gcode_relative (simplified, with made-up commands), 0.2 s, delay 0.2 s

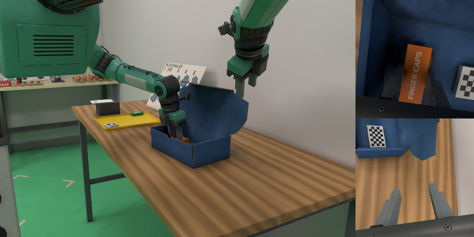R 511 -264 270, 43 43 -79, 87 4 49, 44. L 499 65 33, 21 2 -98, 5 -100 -1, 34. Base. Camera -100 -846 392, 54 81 -25, 83 -55 0

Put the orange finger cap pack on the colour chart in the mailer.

T2 G91 G1 X-0.1 Y1.1 Z-0.1 A0.0 B0.0 C0.0 S24.5
